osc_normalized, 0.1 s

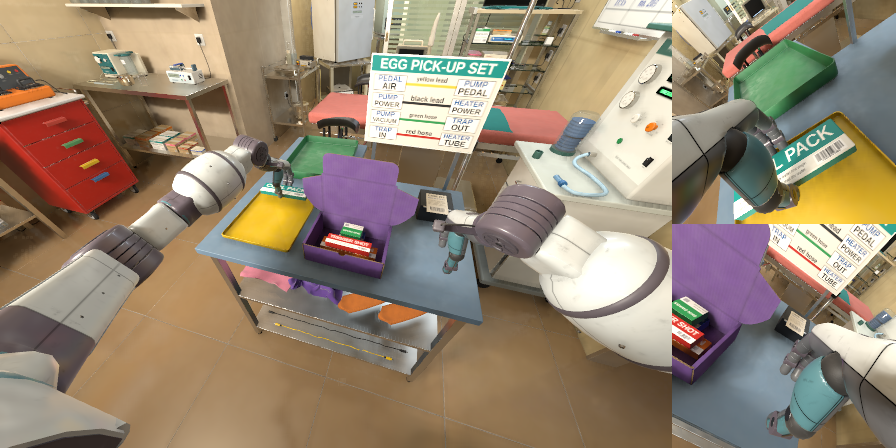R 619 -142 177, 0 0 -100, 100 0 0, 60, tips 22 18 153, 30 98 155, 6 98 155. L 899 451 65, 0 0 -100, -100 1 0, 53, tips 21 -23 153, 30 -96 155, 6 -96 155. Base. Head 16 44. Camera 192 23 635, 69 20 -70, 28 -96 0

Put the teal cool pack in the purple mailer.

[0.000, 0.000, 0.000, 0.000, 0.000, 0.000, -0.02, 0.000, 0.000, 0.000, 0.000, 0.000, 0.000, 0.000, 0.000, 0.000, -0.134, -0.028, 0.039, 0.000, 0.000, 0.000, 0.36, 0.000, 0.000, 0.000, 0.000, 0.000, 0.000, 0.000, 0.000, 0.000, 0.000, 0.000, 0.000, 0.000, 0.000]
